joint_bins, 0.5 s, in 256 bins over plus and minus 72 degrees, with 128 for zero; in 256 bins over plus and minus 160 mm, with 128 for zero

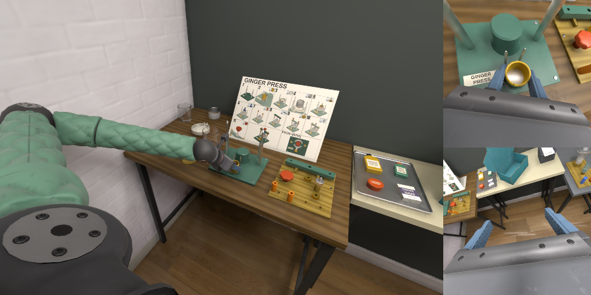R joints -19 62 65 137 -90 90 16, 464 -550 417, 74 20 -65, 21 -98 -6, 110. L joints 59 85 -83 123 -143 36 53, 675 462 35, 70 -15 -70, -21 -98 1, 44. Torso joints 725. Base. Head 41 35. Camera 123 57 614, 62 53 -58, 65 -76 0

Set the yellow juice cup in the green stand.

128 128 128 128 128 128 128 255 128 128 128 128 128 128 128 130 128 128 128 128 128 128
